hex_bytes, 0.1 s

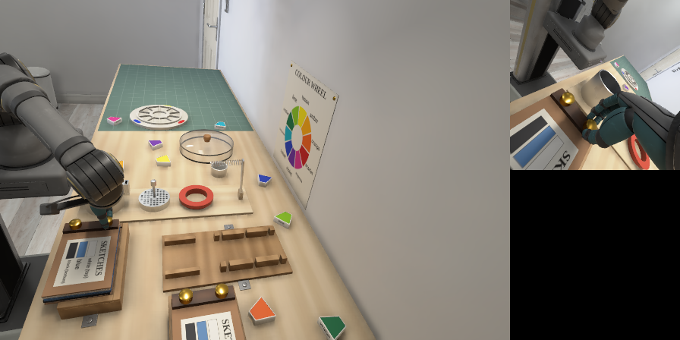R -260 475 477, 0 100 0, -35 0 93, 16, tips 13 27 104, 20 54 105, 5 56 105. Base. Camera 1350, 7 54 84, 99 -13 0

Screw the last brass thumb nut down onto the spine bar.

804804808801805AE2FE18008008008008008008017F37F7800800800
